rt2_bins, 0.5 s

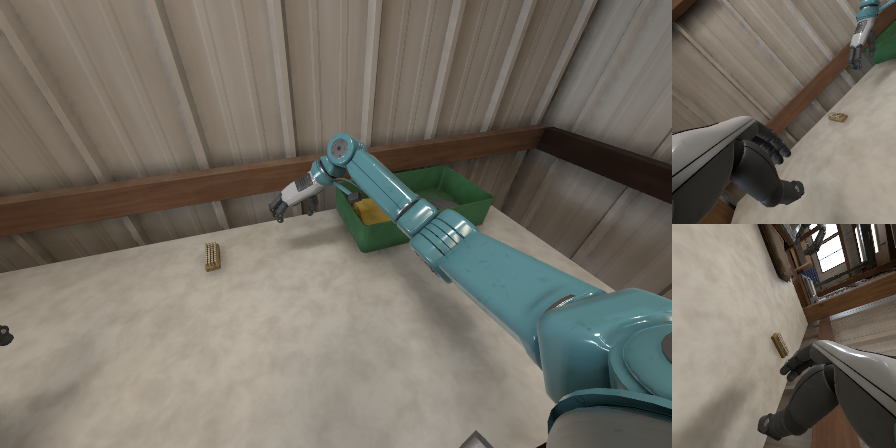R 691 -248 109, 40 -2 -91, 18 98 6, 64, tips 15 7 124, 21 87 126, 4 86 125. L 521 242 176, 38 -14 -91, -86 31 -41, 37, tips 15 -21 124, 21 -73 125, 4 -73 125. Base. Head -32 38. Camera 168 -47 509, 67 -42 -62, -53 -85 0

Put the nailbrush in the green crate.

0 128 128 128 128 128 128 84 128 128 128 128 128 128 128 128 128 128 128 128 128 128 128 155 128 128 128 128 128 128 128 128 128 155 226 128 128 128
